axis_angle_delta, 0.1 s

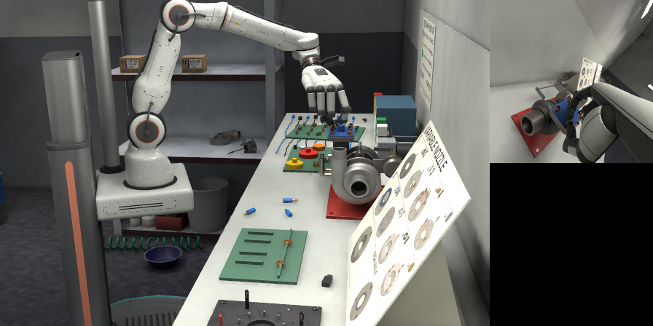R 603 -180 1015, 1 -23 -97, 4 -97 23, 1, tips 22 49 154, 35 80 157, 9 63 90, -14 61 80, -32 59 73. Base. Camera 28 -1835 1450, 17 94 -30, 98 -19 -3

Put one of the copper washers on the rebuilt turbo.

position: 0.0 0.0 0.0; rotation: 0.79 0.56 -0.24 0.1; gripper: 0.8; thumb: 0.2 -0.3 0.0; index: -0.6 0.7 0.0; middle: 0.0 -0.1 0.8; ring: 0.0 -0.4 0.6; little: 0.0 -0.1 0.5
base: 0.0 0.0 0.0
